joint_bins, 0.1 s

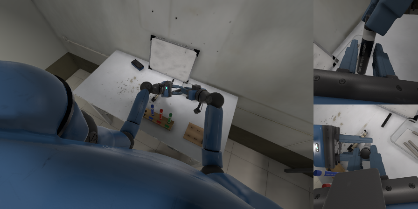R joints -17 10 106 31 -71 -20, 569 51 982, 47 66 -59, 69 -69 -22, 19. L joints 6 5 93 65 -68 80, 584 80 940, 52 -79 -33, -82 -36 -44, 30. Torso joints 695. Base. Camera 91 26 1603, 45 20 -87, 40 -92 0

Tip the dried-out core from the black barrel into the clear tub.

128 128 128 128 128 128 0 128 128 128 128 128 128 0 128 128 128 128
